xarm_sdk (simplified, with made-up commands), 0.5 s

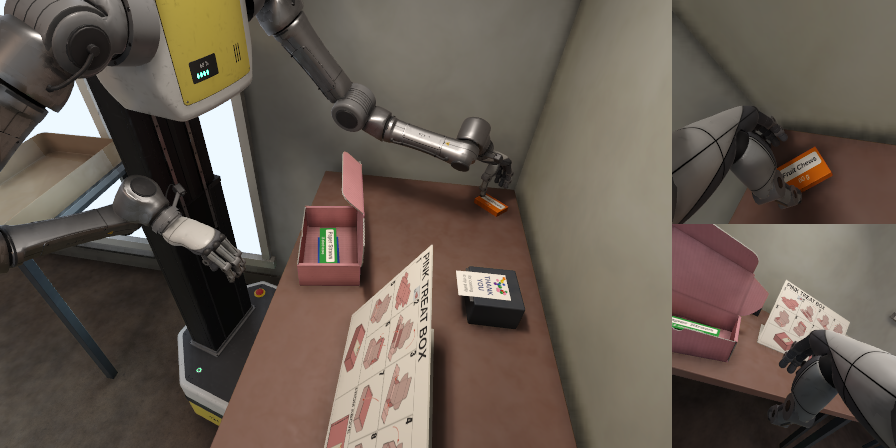R 199 -189 917, 27 9 -96, 96 -4 27, 60, tips 12 13 134, 25 89 136, 7 89 135, -11 89 132. L 703 477 849, 11 -5 -99, -53 -85 -1, 73, tips 11 -6 134, 25 -96 135, 6 -96 135, -11 -97 132. Base. Camera 686 -618 1551, -33 68 -65, 90 43 -1
right.set_servo_cartesian([198.8, -188.7, 917.2, 164.3, -5.6, 89.4])
right.set_gripper_position(493)
right.move_thumb(12.3, 12.5, 134.0)
right.move_index(25.0, 88.9, 135.8)
right.move_middle(6.7, 89.0, 135.1)
right.move_ring(-10.9, 89.5, 131.8)
left.set_servo_cartesian([702.6, 476.9, 849.1, -179.2, -6.9, -31.8])
left.set_gripper_position(602)
left.move_thumb(11.3, -6.1, 134.1)
left.move_index(24.8, -95.7, 135.5)
left.move_middle(6.5, -95.7, 135.1)
left.move_ring(-11.4, -96.9, 131.6)
base.move(0.0, 0.0, 0.0)

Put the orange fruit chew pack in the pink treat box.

right.set_servo_cartesian([198.7, -188.8, 917.2, 164.2, -5.6, 89.4])
right.move_thumb(12.3, 12.3, 134.0)
right.move_index(25.0, 88.2, 135.8)
right.move_middle(6.6, 88.2, 135.1)
right.move_ring(-10.9, 88.8, 131.8)
left.set_servo_cartesian([703.8, 473.2, 815.8, -179.2, -7.0, -31.8])
left.set_gripper_position(605)
left.move_thumb(11.5, -5.8, 134.2)
left.move_index(24.8, -96.6, 135.5)
left.move_middle(6.5, -95.6, 135.1)
left.move_ring(-11.5, -97.2, 131.6)
